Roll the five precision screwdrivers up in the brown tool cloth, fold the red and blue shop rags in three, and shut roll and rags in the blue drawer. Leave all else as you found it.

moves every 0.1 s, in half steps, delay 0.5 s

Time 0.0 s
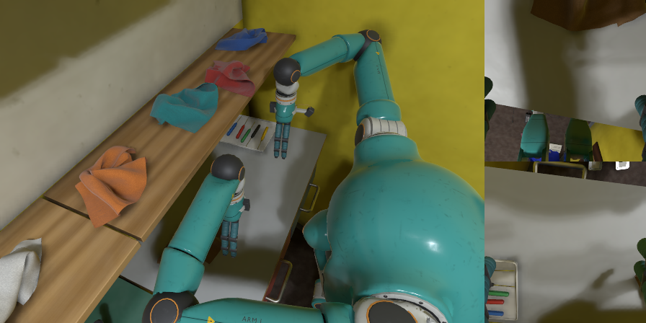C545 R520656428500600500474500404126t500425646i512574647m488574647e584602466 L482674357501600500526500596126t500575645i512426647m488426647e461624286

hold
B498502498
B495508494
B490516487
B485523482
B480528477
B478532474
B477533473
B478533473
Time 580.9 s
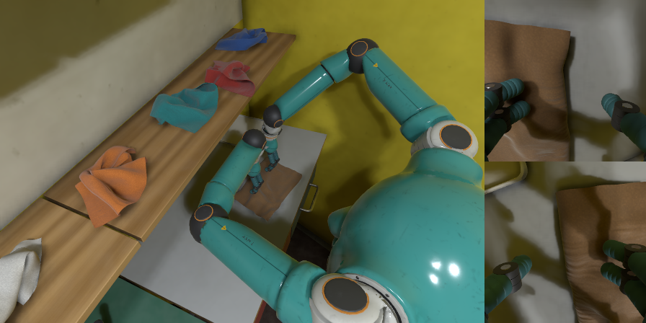C545 R501697445479597514576525440066t500459646i512543647m488542647e574598444 L485698418482597517424475559071t500544646i512454646m488458647e469640339

R518500517495496495500 L492500476495496493500
R518502515495496495500e510502504 L491502478495496493500
R518502515495496493500 L493502479495496493500
R516500515495496493500 L491500478497496493500
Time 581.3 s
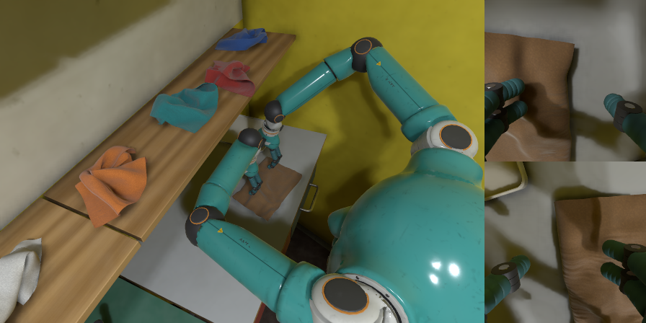C545 R504695447482598510578521442066t500458646i512542647m488541647e577598445 L484696415485598514421480559073t500545646i512455646m488456646e467639337

R514502512495496493500 L493502481497498493500
R509500509 L496502487497498495500
R505500505 L497500493
hold
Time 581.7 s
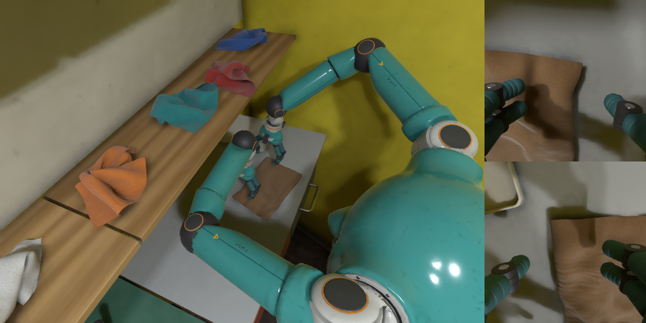C545 R507695450486599506581515443066t500458646i512542647m488541647e580599446 L482696410490599510419486557073t500545646i512455646m488456646e465640334

hold
hold
R498504498498500498500t500502500i500499500m500499500 L502504502498500498500t500499500i500501500
R498506498499500496500t500505500i500496500m500496500 L502506502496500497500
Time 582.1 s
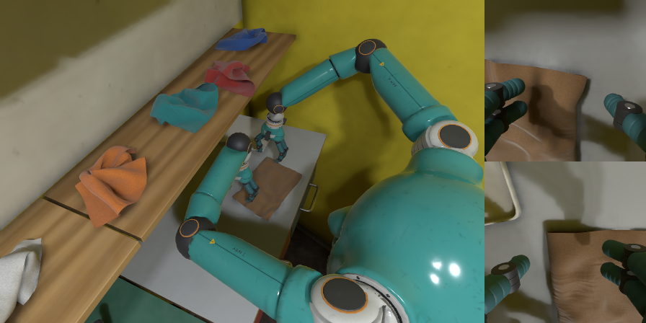C545 R510695452490599503583510445066t500458646i512542647m488541647e581601447 L481697406493599508417490555073t500545646i512455646m488456646e463640331

R498510498497502493500t500501500i500499500m500499500 L504510503495502495500
R500512498497502491500t500505499i500496499m500496499 L504510503495502495500
R501514496497502491500t500499500i500499500m500499500 L501512504495500495500
R499514496497502491500m500501500 L501512504495500495500
R499514496497502491500m500501500 L504512503493502495500
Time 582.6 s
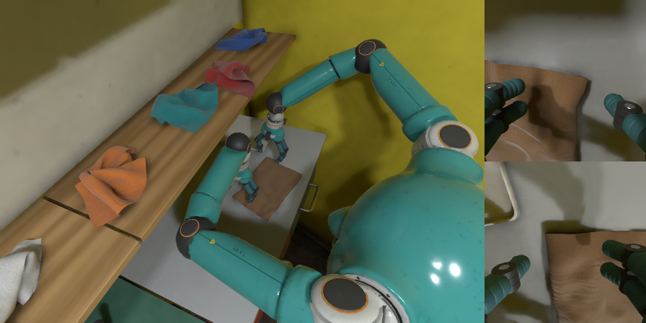C545 R510696452491600503583509445065t500459646i512541647m488541647e581601447 L481697406494600507417491555072t500545646i512456646m488456646e463640331

R500514498497502493500m500501500 L504512503493502495500
R500518498499500496500 L502516502
R500520500 L500520500
R500518500 L500518500
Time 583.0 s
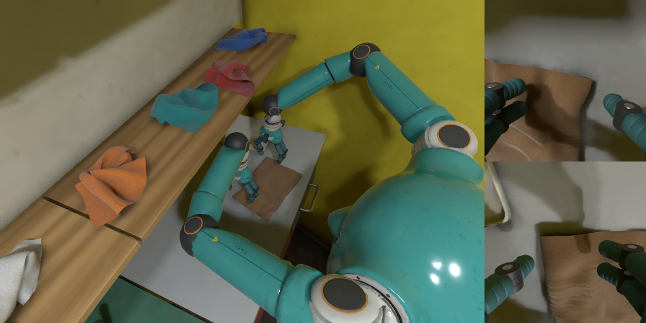C545 R510699451497600501582503443060t500462645i512539647m488538646e578603447 L482699407498600503417496556072t500545646i512456646m488456646e465641333

R500512500 L500512502
R500506500
hold
hold
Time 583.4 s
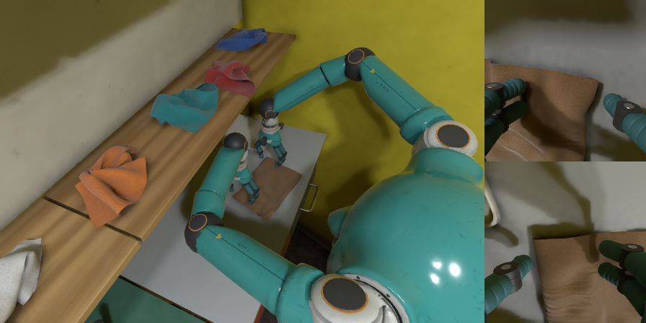C545 R510702451501600499582499443062t500460646i512539647m488539646e575606446 L482702407501600499418501557072t500545646i512456646m488456646e467642335

hold
R500502500 L500502500
R500504500
hold
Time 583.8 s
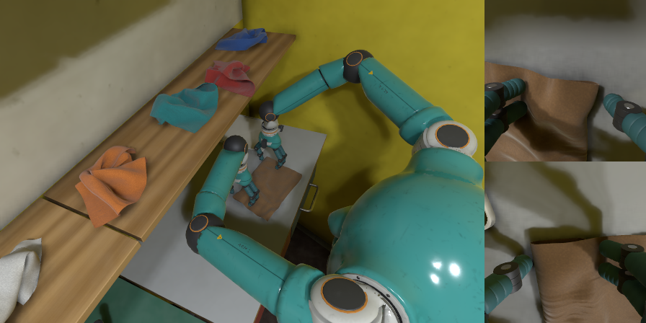C545 R510704451501600499582499443062t500460646i512539647m488539646e574607446 L482704407501600500418501557072t500545646i512456646m488456646e467644335

L500502500
hold
hold
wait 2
R500502500 L500502498
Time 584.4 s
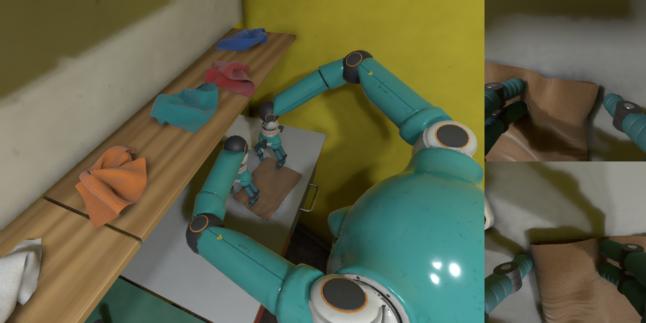C545 R510705451501600499582499443062t500460646i512539647m488539646e574608446 L482705408501600500418501557072t500545646i512456646m488456646e467644335

hold
L498502500
hold
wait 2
R500502500 L500502500
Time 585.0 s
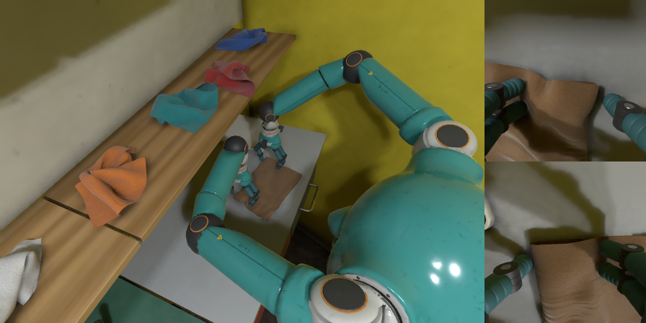C545 R510705451501600499582499443062t500460646i512539647m488539646e574608446 L482705407501600500418501557072t500545646i512456646m488456646e467644335

Re496496497 L500504500m500501500
hold
hold
R500504502 Lm500500501
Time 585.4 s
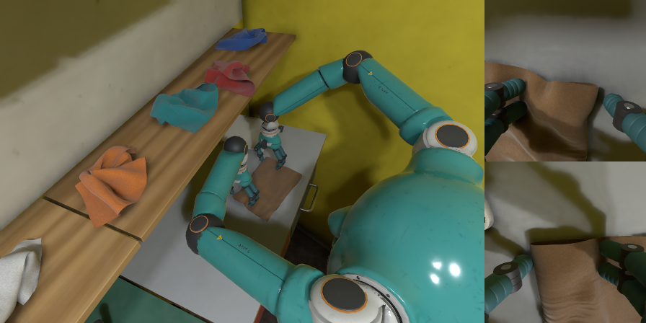C545 R510705451501600499582499443062t500460646i512539647m488539646e574608446 L482705407501600499418501557072t500545646i512456646m488456646e467644335

hold
R500502500
L500504500
hold
hold
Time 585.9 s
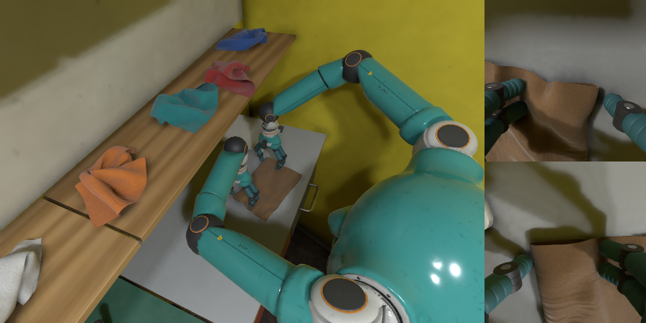C545 R510705451501600499582499443062t500460646i512539647m488539646e573607446 L482705407501600499418501557072t500545646i512456646m488456646e467644335

hold
Rt500505500i500495500m500495500 Lt500495500i500505500m500505500
hold
Rt500505500i500495500m500495500 Lt500495500i500505500m500505500
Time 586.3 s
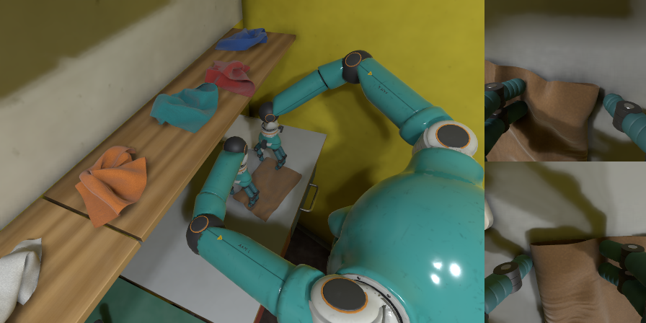C545 R510705451501600499582499443062t500460646i512539647m488539646e573607446 L482705407501600499418501557071t500545646i512456646m488457647e467644335

Rt500505500i500495500m500495500 Lt500495500i500505500m500505500
Rt500505500i500495500m500495500 Lt500495500i500505500m500505500
Rt500505500i500495500m500495500 Lt500495500i500505500m500505500
Rt500506500i500495500m500495500 Lt500495500i500505500m500505500
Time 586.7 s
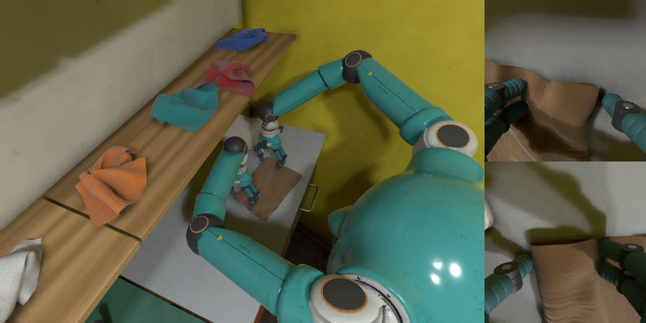C545 R510705451501600499582499443058t500462646i512538647m488537646e573607446 L482706407501600499418501557067t500542646i512458646m488458647e467644335

Rt500506500i500495500m500495500 Lt500495500i500505500m500505500
Rt500506500i500495500m500495500 Lt500495500i500505500m500505500
Rt500506500i500495500m500495500 Lt500494499i500505500m500505500
Rt500506500i500495500m500495500 Lt500494499i500505500m500505500
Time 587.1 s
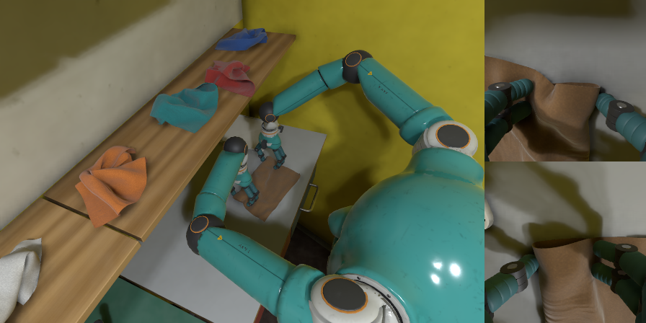C545 R510705451501600500582499443048t500467646i512533647m488531647e573607446 L482706407501600499418501557057t500536646i512464646m488461646e467644335

Rt500506500i500495500m500495500 Lt500495500i500505500m500505500
Rt500506500i500495500m500495500 Lt500495500i500505500
Rt500506499i500495500m500495500 Lt500495500i500505500m500505500
Rt500506499i500495500m500495500 Lt500495500i500505500
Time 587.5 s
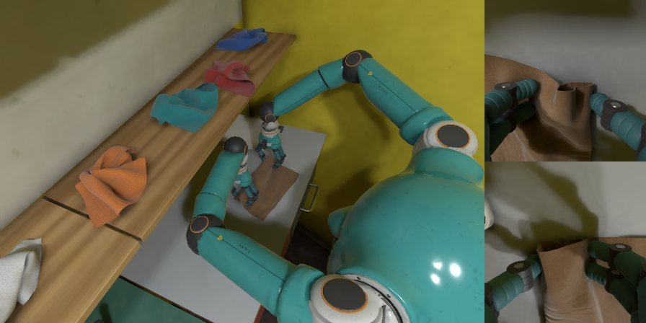C545 R510705451501600500582499443036t500473646i512528647m488526647e573607446 L482706407501600499418501557047t500531646i512469647m488465646e467644335

Rt500506500i500495500m500495500 Lt500494500i500505500m500505500
Rt500505500i500495500m500495500 Lt500494500i500505500
Rt500505500i500495500m500495500 Lt500498499i500506500m500505500
Rt500506500i500495500m500494500 Li500506500
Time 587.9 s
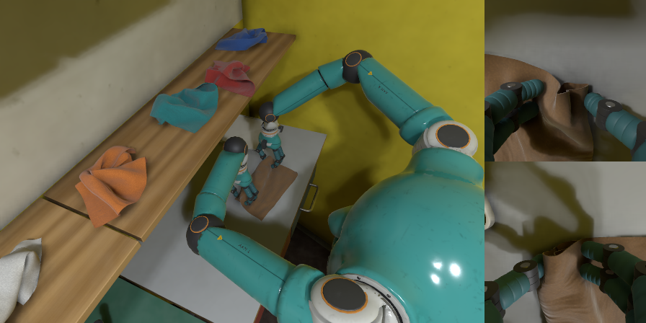C545 R510705451501600500582499443025t500479646i512522647m488520647e573607446 L482706407501600499418501557039t500526646i512473647m488468646e467644335

Rt500506500i500495500m500494500 Li500506500m500501500
Rt500506500i500495500m500494500 Li500507499
Rt500506499i500495500m500493499 Lt500499500i500507499
Rt500507499i500494500m500493499 Li500507499
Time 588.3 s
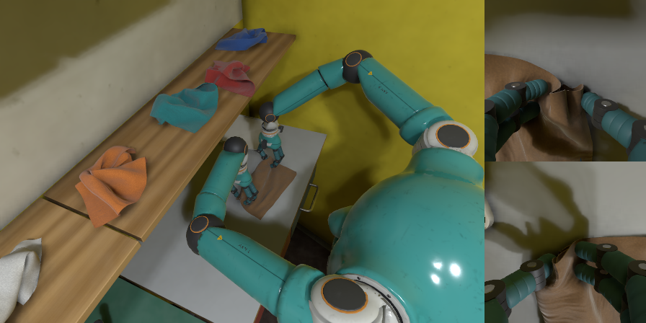C545 R510705451501600500582499443014t500485646i512516647m488515647e573607446 L482705407501600499418501557033t500523646i512477647m488469647e467644335

Rt500505499i500494499m500493499 Li500506500
Rt500502499i500493499m500497499 Li500506500
Rt500505498i500496498m500495498 Li500506500
Rt500509496i500494497m500492497 Li500506499
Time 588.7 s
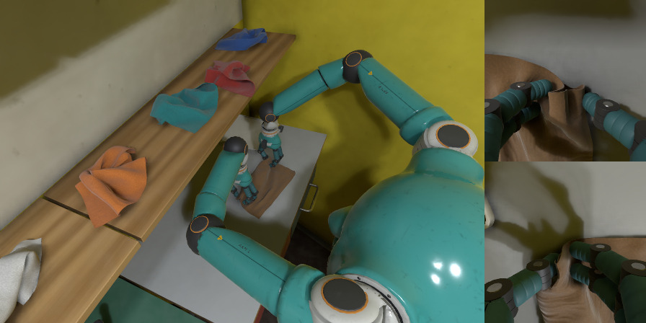C545 R510705451501600500582499443004t500490646i512512647m488511648e573607446 L482705407501600499418501557032t500524646i512481647m488469647e467644335

Rt500513495i500492496m500490496 Li500507499
Lt500495499i500504499m500502500
Rt500512495 Lt500492497i500506497m500505499
Lt500488496i500508496m500507498
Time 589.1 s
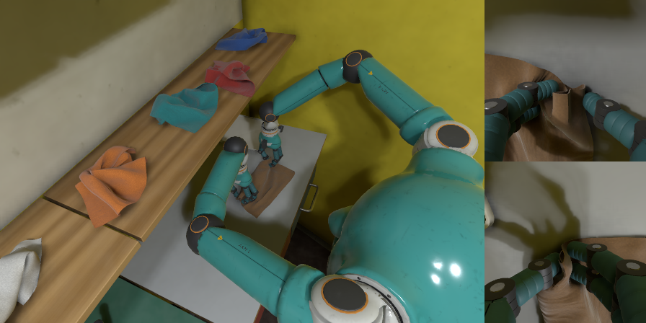C545 R510705451501600499582499443003t500490647i512509648m488510648e573607446 L482705407501600499418501557030t500525646i512486647m488469647e467644335

Lm500507499
hold
Lt500494498i500501500
Lt500498500i500498502m500506500
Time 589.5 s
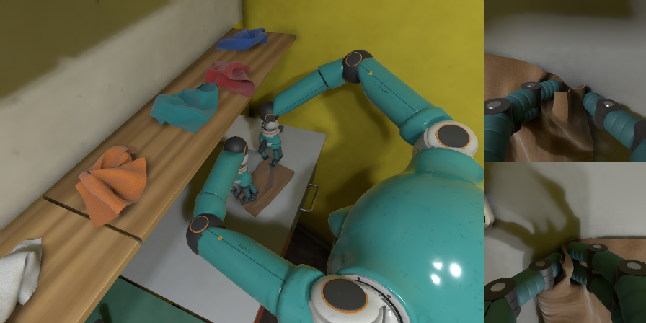C545 R510705451501600499582499443001t500491647i512510647m488510648e573607446 L482705407501600499418501557029t500525646i512489647m488470647e467644335

hold
Li500499501
Lt500495499
Lt500494498i500502499m500507499
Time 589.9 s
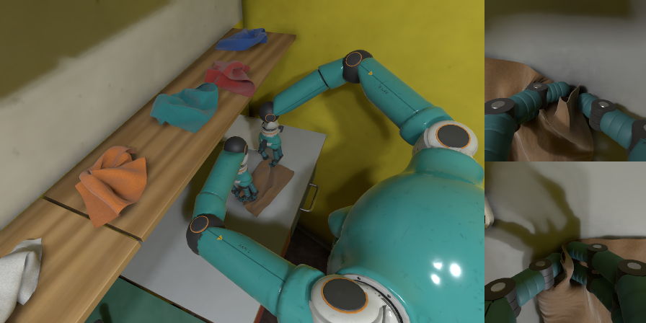C545 R510705451501600499582499443001t500491647i512510647m488510648e573607446 L482705407501600500418501557020t500519644i512496644m488469646e467644335

Lt500493498m500508499
Lt500496499i500501500m500506500
Lm500506499
Li500499500
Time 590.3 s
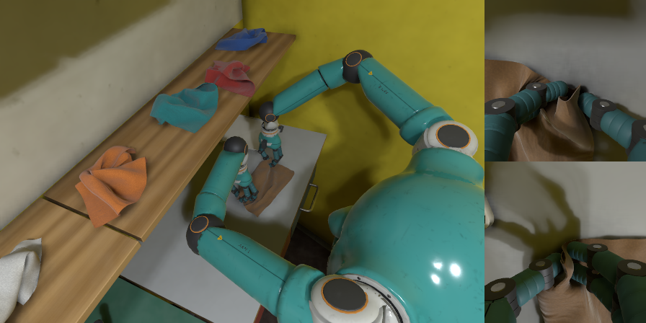C545 R510705451501600499582499443001t500491647i512510647m488510648e573607446 L482705407501600500418501557022t500520645i512494645m488469646e467644335

Lm500507499
hold
hold
hold
hold
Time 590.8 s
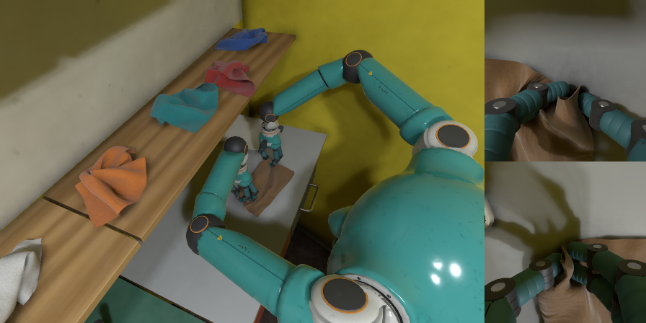C545 R510705451501600499582499443001t500491647i512510647m488510648e573607446 L482705407501600500418501557021t500519645i512495645m488469646e467644335

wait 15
Li500506497
hold
Li500506497
Li500506497
Li500506497
Li500505497
hold
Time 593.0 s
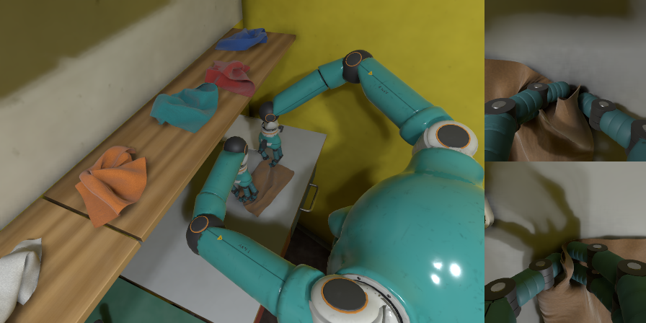C545 R510705451501600499582499443001t500491647i512510647m488510648e573607446 L482705407501600500418501557020t500520645i512497643m488469646e467644335

Li500503498
Li500502498
Li500502498
hold
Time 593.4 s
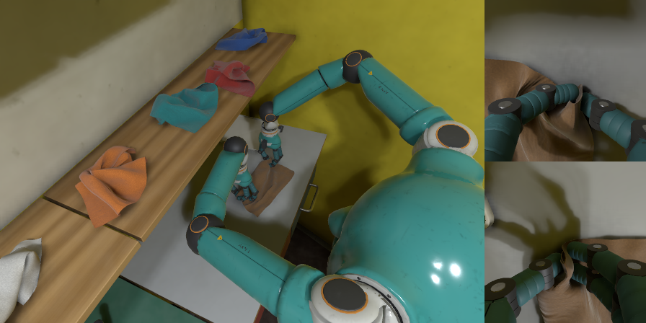C545 R510705451501600499582499443001t500491647i512510647m488510648e573607446 L482705407501600500418501557016t500520645i512504640m488469646e467644335

Li500502498
L500504500
R502500500 L500500500
R502496498 L502496498i500501498
R502492498i500491497 L502492498
R503490496 L502490498i500501498
R501488496 L502490498i500502498
R501488496 L504490499
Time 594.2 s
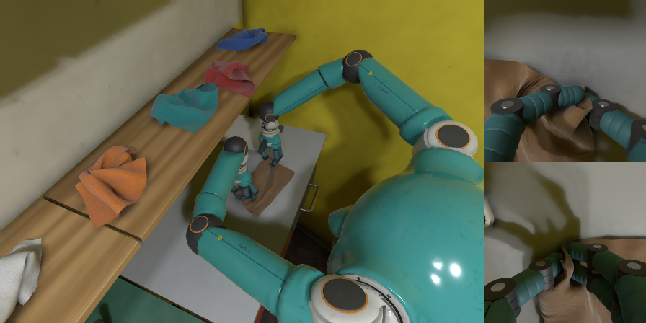C545 R510705451501600499582499443001t500491647i512510647m488510648e573607446 L482705407501600500418501557014t500520645i512509636m488469646e467644335

R503488496 L504490499i500502498
R503488496 L504490499
R503488496 L502490498
R503490496 L502492498i500502497
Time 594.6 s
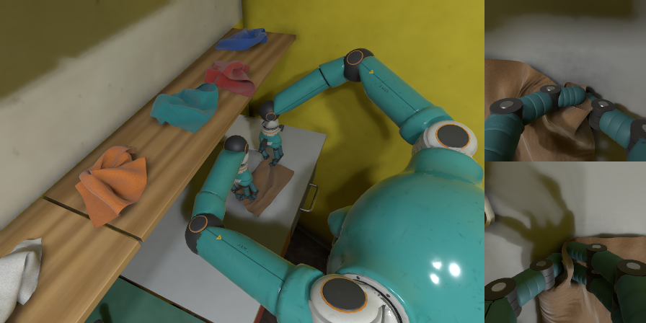C545 R511703450501600500582499443000t500492646i512509647m488509648e574606446 L483704407501600499418501557011t500519645i512509635m488472646e467643334

R500494498 L502496498
Li500503497
Li500503497
hold
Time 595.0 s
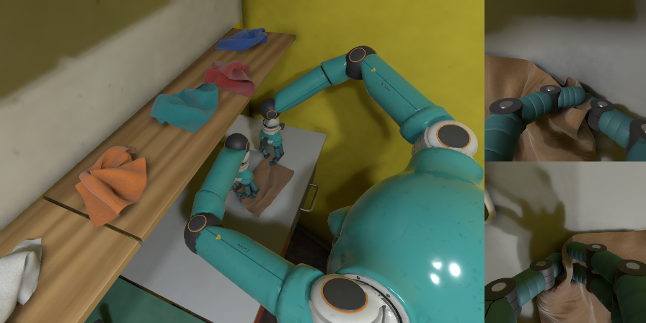C545 R511700449501600500582499443000t500492646i512509647m488509648e575604446 L484702407500600500418501557009t500518645i512509634m488475646e466642334

Li500503497
R502508500 L502504500i500503497
R502514500 L502508502
R502518502 L502510502i500503497
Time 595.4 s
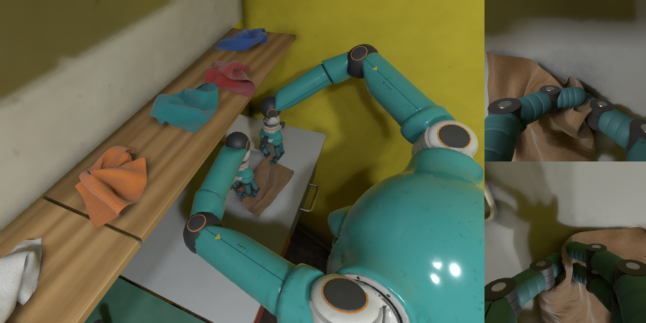C545 R511699449501600500582499443000t500492646i512509647m488509648e576603446 L484700406501600500418501557009t500518644i512509633m488475646e466642334

R502518502 L502510502i500503497
R502516502e494504499 L502510502i500503497
R502514502 L500510502i500503497
R502510502 L500506500i500503497
